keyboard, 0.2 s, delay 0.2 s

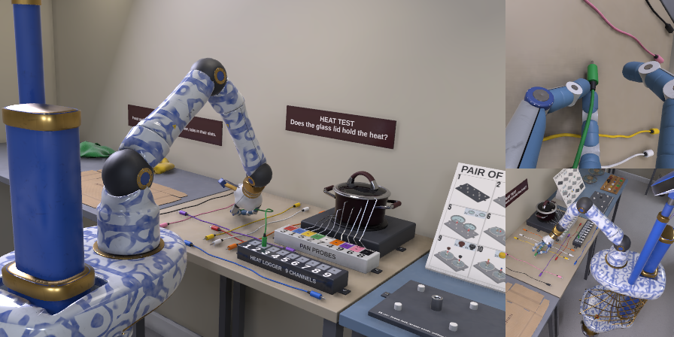R -15 561 1672, -19 68 71, 75 -36 55, 26, tips 0 -8 147, 40 23 147, -7 5 147. Base. Camera 590, 1 24 97, 100 -4 0

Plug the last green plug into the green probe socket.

> x14 index -10 -6 -1
